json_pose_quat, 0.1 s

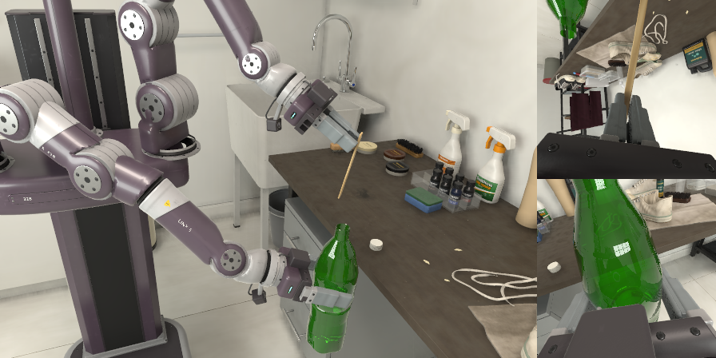R 405 447 835, 23 92 -32, 97 -24 0, 82. L 330 484 1100, 55 61 -56, -58 77 27, 9. Camera 922 102 1368, -83 31 -45, 34 94 3
{"right": {"position": [0.405, 0.447, 0.835], "rotation": [0.358, -0.641, -0.500, -0.460], "gripper": 0.082}, "left": {"position": [0.330, 0.484, 1.100], "rotation": [0.389, -0.219, 0.856, 0.260], "gripper": 0.009}}

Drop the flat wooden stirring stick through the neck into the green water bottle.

{"right": {"position": [0.405, 0.447, 0.836], "gripper": 0.073}, "left": {"position": [0.361, 0.453, 1.128], "rotation": [0.475, -0.229, 0.818, 0.227], "gripper": 0.000}}
